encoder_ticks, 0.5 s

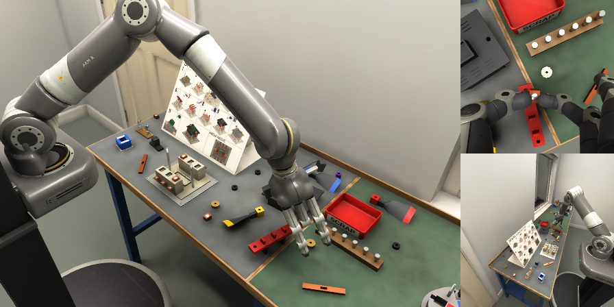R joints 30 48 -38 93 40 49 14, 452 -539 103, 22 -16 -96, -50 -87 3, 8, tips 0 -20 159, 30 97 175, 0 11 160, -30 99 175. Torso joints 717. Base. Camera -163 -877 831, 58 55 -60, 68 -74 -1
2386,2595,1617,3104,2505,2600,2209,8,0,-20,159,30,97,175,0,11,160,-30,99,175,717,0,0,2048

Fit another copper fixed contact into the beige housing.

2257,2422,1638,3346,2507,2494,2166,0,0,-12,155,30,96,176,0,-1,153,-30,96,176,717,0,0,2048
